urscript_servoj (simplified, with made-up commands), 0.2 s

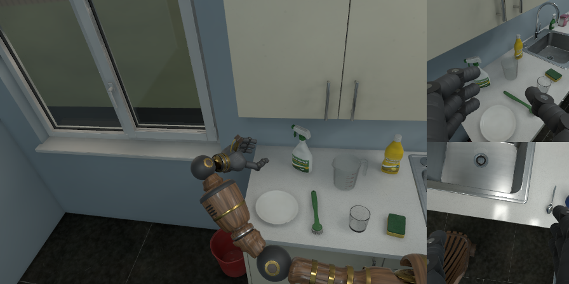R joints 25 109 134 -76 77 -61, 418 -370 1253, 41 1 -91, 22 -97 9, 126, tips 0 -75 145, 23 74 147, 0 74 147, -23 74 147. L joints 47 90 54 -53 98 -158, 442 689 1419, 73 -57 -37, -67 -71 -22, 57, tips 0 44 145, 23 -30 147, 0 -30 147, -23 -30 147. Torso joints 787. Camera -411 510 2221, 72 28 -64, 23 -96 -15
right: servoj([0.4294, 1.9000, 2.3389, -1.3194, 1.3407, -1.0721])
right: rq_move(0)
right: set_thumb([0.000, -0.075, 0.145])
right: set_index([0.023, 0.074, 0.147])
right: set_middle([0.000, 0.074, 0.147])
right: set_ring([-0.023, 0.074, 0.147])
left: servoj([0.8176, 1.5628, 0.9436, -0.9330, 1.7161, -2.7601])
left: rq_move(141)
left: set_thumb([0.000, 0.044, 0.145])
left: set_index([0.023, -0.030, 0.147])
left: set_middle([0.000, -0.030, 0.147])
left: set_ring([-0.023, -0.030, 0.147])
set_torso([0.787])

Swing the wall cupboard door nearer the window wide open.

right: servoj([0.4271, 1.9067, 2.3396, -1.3166, 1.3346, -1.0723])
left: servoj([0.6787, 1.5638, 0.9644, -0.7788, 1.5988, -2.7912])
left: rq_move(168)
left: set_thumb([0.000, 0.033, 0.145])
left: set_index([0.023, -0.025, 0.147])
left: set_middle([0.000, -0.025, 0.147])
left: set_ring([-0.023, -0.025, 0.147])
